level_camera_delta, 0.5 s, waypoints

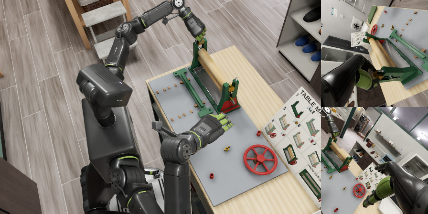R 71 836 457, 24 94 24, 66 -34 67, 96, tips 15 -12 123, 21 106 124, 4 106 125, -13 107 122, -28 104 102. L 90 1065 1132, 38 91 16, -39 0 92, 9, tips 14 -30 124, 15 -64 125, 7 -45 63, -10 -43 56, -22 -42 51. Base. Camera 1310, -9 82 56, 99 11 0

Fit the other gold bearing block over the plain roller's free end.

R500500500500500500500 L501540501501500505491t501486496i502515495m500500501r500500500l500500500 B500500500
